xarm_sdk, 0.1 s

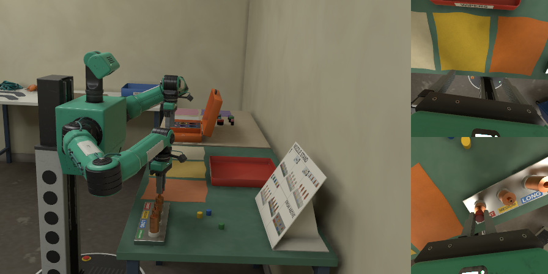R 394 -231 91, -1 0 -100, -18 -98 0, 20. L 351 181 239, 0 0 -100, 0 -100 0, 110. Base. Camera 684 -1715 713, -8 96 -26, 99 10 5
right.set_servo_cartesian([394.2, -231.1, 90.6, 179.9, 0.4, -10.3])
right.set_gripper_position(157)
left.set_servo_cartesian([351.1, 181.1, 239.0, -179.9, 0.1, 0.0])
left.set_gripper_position(850)
base.move(0.0, 0.0, 0.0)

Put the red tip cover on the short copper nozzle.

right.set_servo_cartesian([394.0, -231.3, 87.8, 179.9, 0.4, -10.3])
right.set_gripper_position(119)
base.move(0.1, -0.1, 0.0)
